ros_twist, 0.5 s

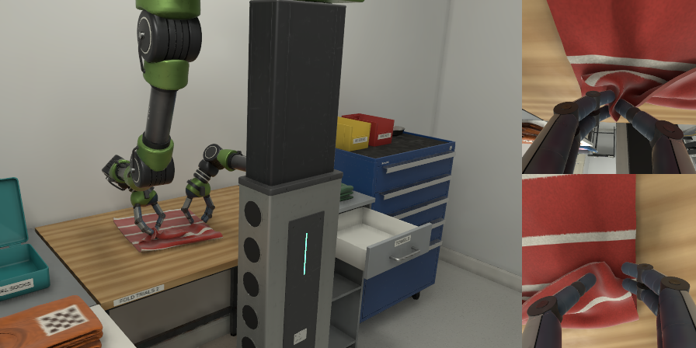R 441 -86 843, 1 0 -100, -18 -98 0, 32, tips 0 -25 146, 12 24 146, -12 24 146. L 420 113 855, -53 9 -84, -17 -98 0, 0, tips 0 16 144, 12 -1 145, -12 -2 147. Base. Camera -925 799 1497, 73 -63 -28, -65 -76 3

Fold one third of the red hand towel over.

right_twist: {linear: {x: -0.022, y: 0.008, z: 0.049}, angular: {x: -0.03, y: -0.13, z: 0.06}}
right_gripper: {position: 0.032}
right_thumb: {thumb_x: 0.000, thumb_y: 0.000, thumb_z: 0.000}
right_index: {index_x: 0.000, index_y: 0.000, index_z: 0.000}
right_middle: {middle_x: 0.000, middle_y: 0.000, middle_z: 0.000}
left_twist: {linear: {x: 0.000, y: 0.000, z: 0.000}, angular: {x: 0.00, y: 0.00, z: 0.00}}
left_gripper: {position: 0.000}
left_thumb: {thumb_x: 0.000, thumb_y: 0.000, thumb_z: 0.000}
left_index: {index_x: 0.000, index_y: 0.000, index_z: 0.000}
left_middle: {middle_x: 0.000, middle_y: 0.000, middle_z: 0.000}
cmd_vel: {linear: {x: 0.000, y: 0.000}, angular: {z: 0.000}}
